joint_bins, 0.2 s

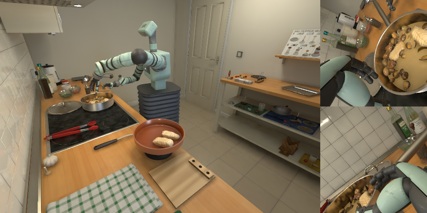R joints 12 38 -38 121 -11 -29 146, 445 -60 1003, 35 93 -10, 94 -35 0, 46, tips 13 10 104, 18 69 105, 3 69 105. L joints 98 72 -96 104 107 -40 -8, 537 194 1072, 26 14 -96, -44 90 1, 43, tips 12 -12 105, 18 -67 106, 3 -67 106. Torso joints 306. Base. Camera 460 1313 1437, -32 -84 -44, -93 36 -1

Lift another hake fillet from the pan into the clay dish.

128 128 128 128 128 128 128 146 128 128 128 128 128 128 128 128 128 122 102 141 109 148 121 101 135 128 128 128 128 128 128 128 128 128 128 128 128 128
